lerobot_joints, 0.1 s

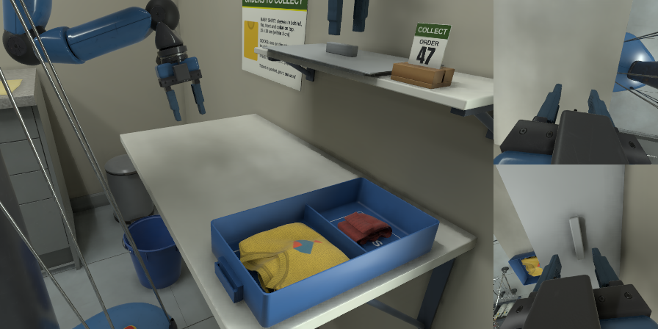R joints -22 53 63 -1 -112 -79, 665 16 1201, 7 1 -100, 98 19 7, 58. L joints -17 -22 130 7 -95 -66, 322 117 1004, 19 -17 -97, -98 -12 -17, 50. Torso joints 842. Base. Camera 222 -693 1257, 26 86 -44, 96 -29 1
{"right_j1.pos": -21.9, "right_j2.pos": 52.9, "right_j3.pos": 63.2, "right_j4.pos": -0.8, "right_j5.pos": -112.1, "right_j6.pos": -79.5, "right_grip.pos": 62, "left_j1.pos": -16.5, "left_j2.pos": -22.5, "left_j3.pos": 130.5, "left_j4.pos": 6.6, "left_j5.pos": -94.7, "left_j6.pos": -66.3, "left_grip.pos": 54, "t1.pos": 842.0, "forward.pos": 0.0, "left.pos": 0.0, "turn_left.pos": 0.0}

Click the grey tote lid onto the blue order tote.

{"right_j1.pos": -22.1, "right_j2.pos": 55.1, "right_j3.pos": 58.9, "right_j4.pos": -0.8, "right_j5.pos": -111.0, "right_j6.pos": -79.3, "right_grip.pos": 62, "left_j1.pos": -16.5, "left_j2.pos": -22.5, "left_j3.pos": 130.5, "left_j4.pos": 6.6, "left_j5.pos": -94.7, "left_j6.pos": -66.2, "left_grip.pos": 54, "t1.pos": 841.9, "forward.pos": 0.1, "left.pos": 0.2, "turn_left.pos": 0.0}
